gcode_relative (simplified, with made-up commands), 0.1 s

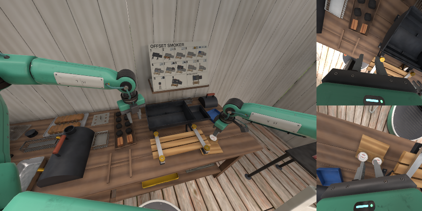R 546 -306 136, 0 1 -100, -69 72 0, 26. L 483 162 282, 1 -1 -100, 59 -81 1, 36. Base. Head 6 41. Camera 139 8 681, 75 8 -66, 10 -99 0

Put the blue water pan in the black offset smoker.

T1 G91 G1 X19.2 Y-10.6 Z-6.0 A0.1 B0.2 C-1.3 S26.0
T2 G91 G1 X-0.3 Y16.5 Z14.8 A0.1 B0.2 C-3.4 S36.2
